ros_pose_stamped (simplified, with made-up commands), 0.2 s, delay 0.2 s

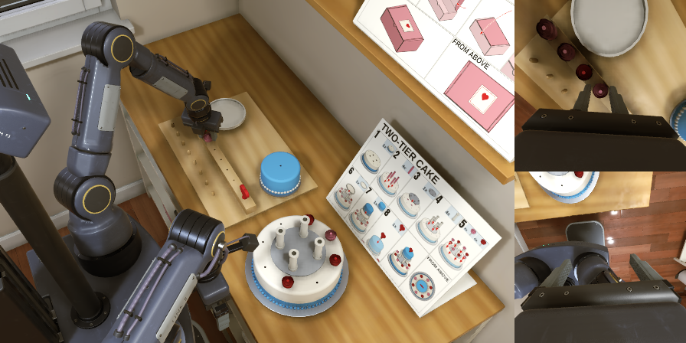R 200 -199 333, 0 0 -100, 0 -100 0, 110. L 452 415 63, 16 16 -97, 70 -71 0, 34. Base. Camera 95 -614 1238, 28 55 -78, 88 -47 -1
right_pose: {position: {x: 0.2003, y: -0.1993, z: 0.3326}, orientation: {x: -1.000, y: 0.000, z: 0.000, w: 0.000}}
right_gripper: {position: 0.1100}
left_pose: {position: {x: 0.4519, y: 0.4154, z: 0.0626}, orientation: {x: -0.919, y: -0.378, z: -0.107, w: 0.044}}
left_gripper: {position: 0.0340}
base: {forward: 0.0000, left: 0.0000, turn_left: 0.000}

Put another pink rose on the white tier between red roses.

right_pose: {position: {x: 0.2001, y: -0.1992, z: 0.3327}, orientation: {x: -1.000, y: 0.000, z: 0.000, w: 0.001}}
left_pose: {position: {x: 0.4518, y: 0.4143, z: 0.0588}, orientation: {x: -0.919, y: -0.377, z: -0.107, w: 0.043}}
left_gripper: {position: 0.0310}
